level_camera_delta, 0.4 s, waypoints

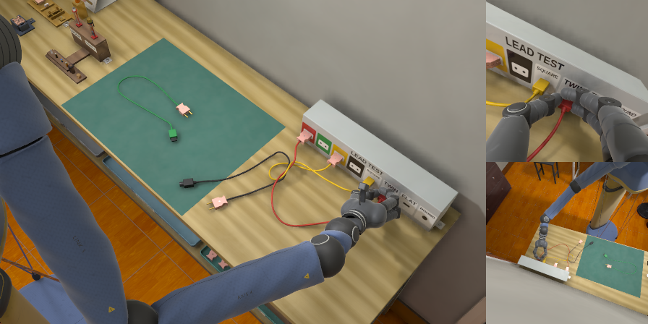R 370 1198 707, 56 49 67, 83 -30 -47, 4, tips 0 -19 177, 15 -2 169, -15 17 175. Base. Camera 1261, 0 83 56, 100 0 0

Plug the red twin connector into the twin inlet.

R508501510500500500496t500514495i500500500m500482492 B500500500
